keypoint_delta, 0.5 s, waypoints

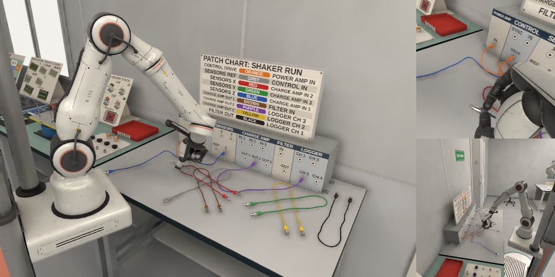R -102 632 1108, -38 92 0, 19 7 98, 0, tips 25 53 154, 27 81 156, 9 64 89, -15 61 79, -31 59 72. Base. Camera 705, 1 41 91, 100 -3 0

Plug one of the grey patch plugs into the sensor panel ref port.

R549490549499496563521497551t502516492i502485492m500500500r500501500l501500500 B500500500
